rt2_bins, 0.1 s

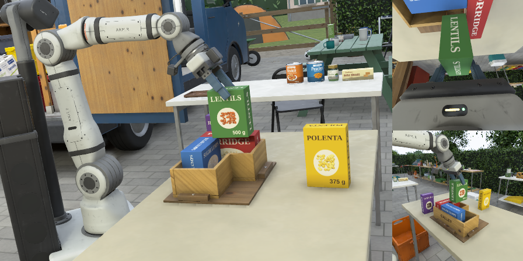R 382 -288 237, 43 -39 -81, 68 73 0, 57. Base. Camera -139 -1410 442, 34 91 -23, 92 -37 -12

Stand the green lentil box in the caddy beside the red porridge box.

0 128 128 123 128 128 128 134 128 128 128
